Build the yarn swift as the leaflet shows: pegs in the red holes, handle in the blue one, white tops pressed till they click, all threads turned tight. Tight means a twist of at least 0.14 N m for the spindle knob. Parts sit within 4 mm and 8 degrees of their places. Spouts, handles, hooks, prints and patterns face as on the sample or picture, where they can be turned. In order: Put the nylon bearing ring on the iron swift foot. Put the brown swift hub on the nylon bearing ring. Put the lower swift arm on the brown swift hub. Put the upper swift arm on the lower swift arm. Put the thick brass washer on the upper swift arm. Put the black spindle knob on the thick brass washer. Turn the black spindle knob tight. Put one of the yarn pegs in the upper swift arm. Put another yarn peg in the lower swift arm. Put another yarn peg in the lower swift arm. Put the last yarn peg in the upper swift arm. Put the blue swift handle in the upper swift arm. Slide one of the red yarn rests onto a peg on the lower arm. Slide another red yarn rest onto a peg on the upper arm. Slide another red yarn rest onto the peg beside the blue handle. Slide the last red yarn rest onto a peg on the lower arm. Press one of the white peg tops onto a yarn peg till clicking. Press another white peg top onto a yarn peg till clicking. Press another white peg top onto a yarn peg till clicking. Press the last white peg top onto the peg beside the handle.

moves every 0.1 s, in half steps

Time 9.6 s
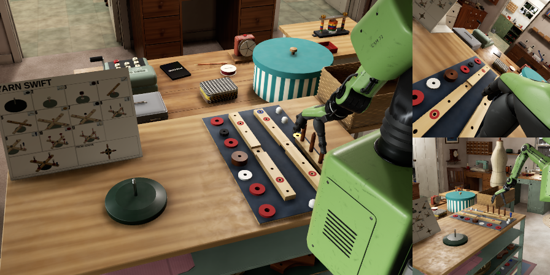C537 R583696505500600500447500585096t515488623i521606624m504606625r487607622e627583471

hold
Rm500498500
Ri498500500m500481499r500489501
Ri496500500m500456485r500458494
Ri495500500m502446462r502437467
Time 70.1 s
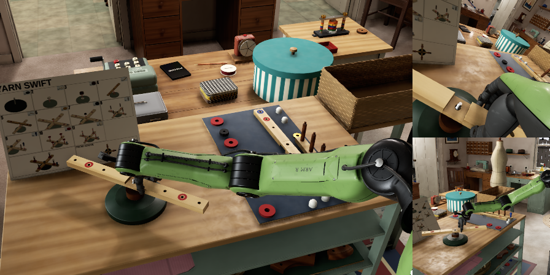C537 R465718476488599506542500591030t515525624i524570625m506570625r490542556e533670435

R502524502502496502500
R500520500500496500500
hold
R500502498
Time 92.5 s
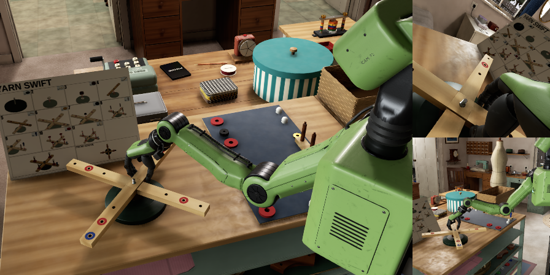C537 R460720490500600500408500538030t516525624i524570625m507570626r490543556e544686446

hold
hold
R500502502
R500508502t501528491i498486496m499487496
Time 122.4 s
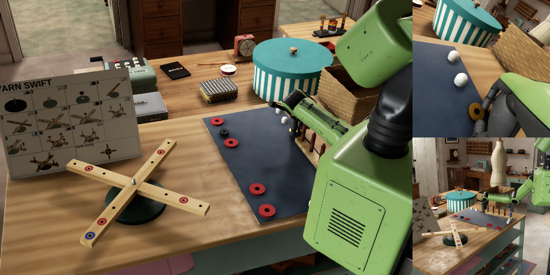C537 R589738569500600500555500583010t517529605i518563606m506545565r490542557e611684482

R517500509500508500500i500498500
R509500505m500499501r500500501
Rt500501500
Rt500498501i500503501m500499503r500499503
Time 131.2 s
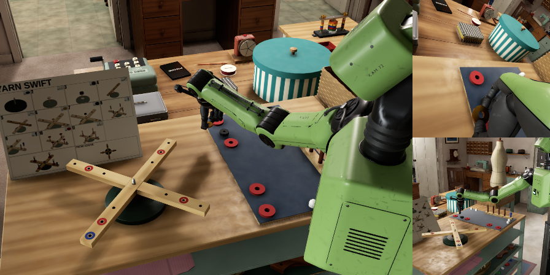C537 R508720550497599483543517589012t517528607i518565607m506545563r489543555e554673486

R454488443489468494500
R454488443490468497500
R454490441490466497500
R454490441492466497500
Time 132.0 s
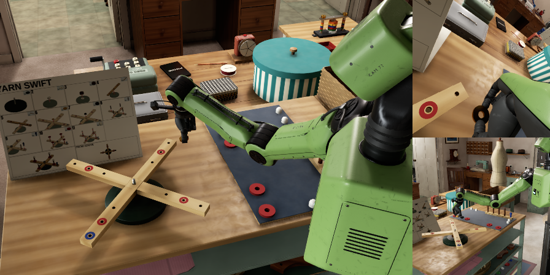C537 R489715525512596475496526597012t517528607i518565607m506545563r489543555e547680476

R454488441497466504500
R454488441497466504500
R454490441499466504500
R454488441499466506500
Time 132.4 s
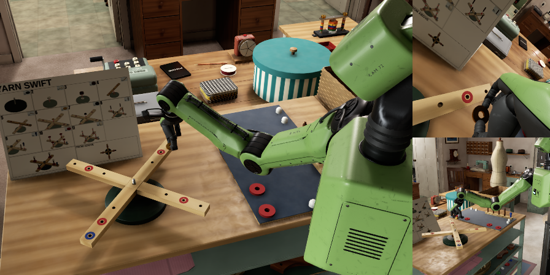C537 R480713512516596477470527592012t517528607i518565607m506545563r489543555e543683470

R454488441501466508500
R452488440501466508500
R454490439501466508500
R454488439503468510500
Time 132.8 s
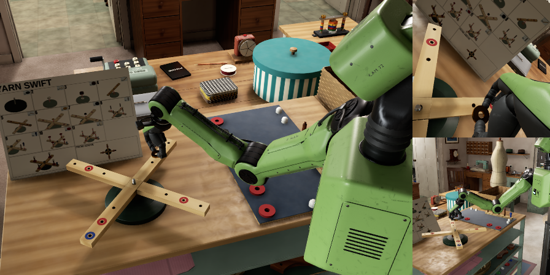C537 R470710499516597482446524581012t517528607i518565607m506545563r489543555e539685463

R454490439503468510500
R454490439503468510500
R454490439503468510500
R463502448503474508500
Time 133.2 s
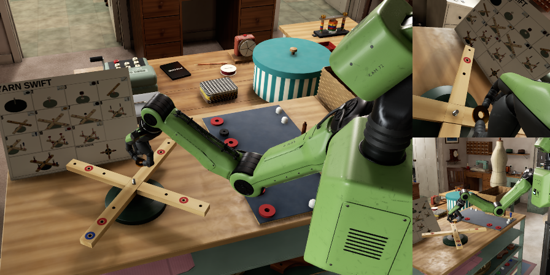C537 R460708486512599488426517565012t517528607i518565607m506545563r489543555e535687455

R473512462503480507500
R485512480501490504500
hold
R498500498
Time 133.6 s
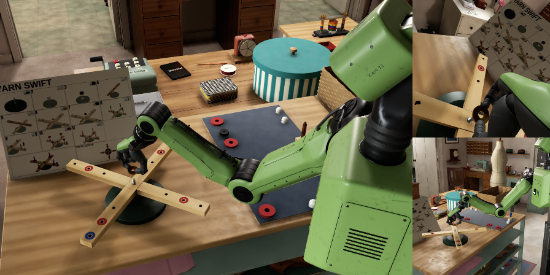C537 R456710482510599490420514559012t517528607i518565607m506545563r489543555e535689451

hold
R500502498t501507496
R498518498
R498534498500498500500
R498536500
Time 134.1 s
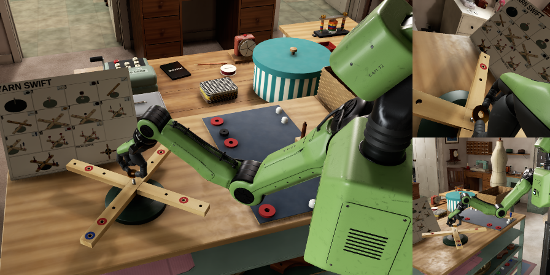C537 R456714481510599490420514558012t517528607i518565607m506545563r489543555e536690450

R500528500
R500522498
R500518498
R500516500
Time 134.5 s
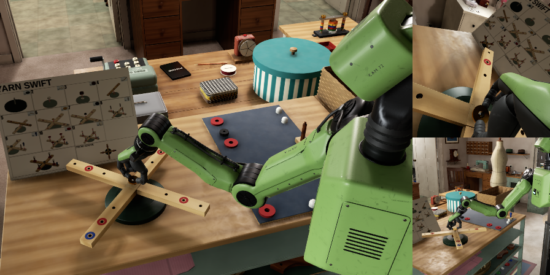C537 R456719481510599490420514558012t517528607i518565607m506545563r489543555e537691450

R500516500
hold
hold
hold
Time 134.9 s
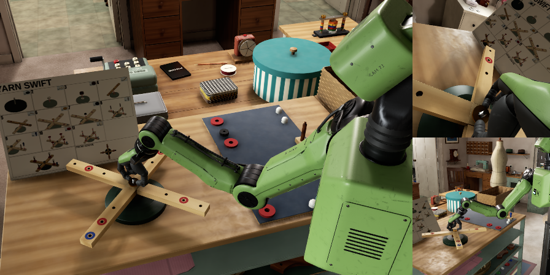C537 R456721481510599490420514558012t517528607i518565607m506545563r489543555e537692449

Rt500506497i501496499
Rt500502499i500498500
Rt500499500i500501500
Rt500497500i500502500
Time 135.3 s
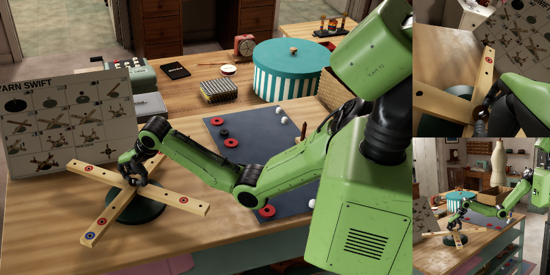C537 R456721481510599490420514558012t517528607i517566607m506545563r489543555e537692449

Rt500496501i500503500
Rt499495500i499504500
Rt499496500i499504500m500499505r500498504
Rm500499506r501499505
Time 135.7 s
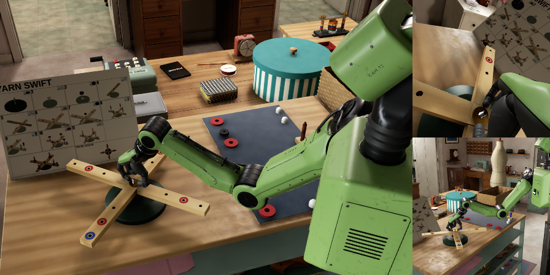C537 R456721481510599490420514558020t516522607i517570607m506544564r489542556e537692449

Ri500502500m500500506r500500506
Rm500500506r500499506
R500496500m500500505
R500478500m500500504r500499503
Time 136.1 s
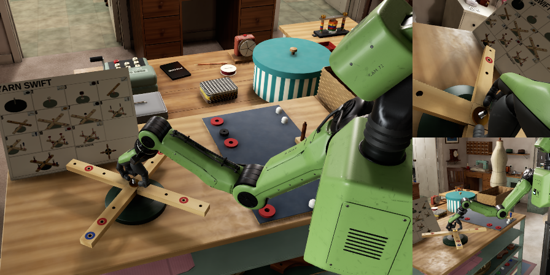C537 R456721481510599490420514558021t516521607i517572607m506544572r490541564e537692449

R500458500m500500502
R500448500
R500450500
R500470500
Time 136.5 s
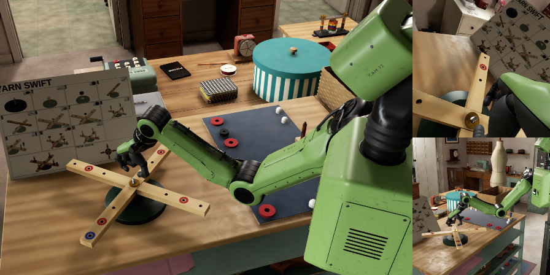C537 R456711481510599491420513558022t516521607i517572607m506544574r490540565e535689451

hold
hold
Ri500500501
Rt501498503i499504506m500500504r500500502
Rt501490513i500514515m499502521r500498514
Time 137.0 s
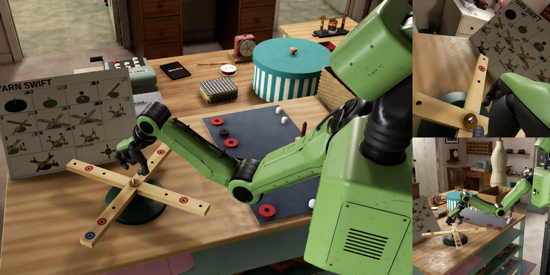C537 R456710481510599491420514558025t517520609i516576612m506543578r490540567e535689451

Rt503478517i502525516m498522542r499512541
Rt499471511i504526508m498555543r498544552
Rt498478503i505515501m499552526r498560538
Rt497489499i503506499m500534507r499549513
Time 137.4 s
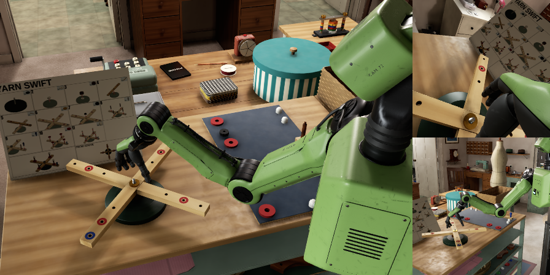C537 R456710481510599491420514558095t516490624i521604624m504595626r488589624e535689451

Rm500516500r500525499
Ri500501500r500511498
hold
hold
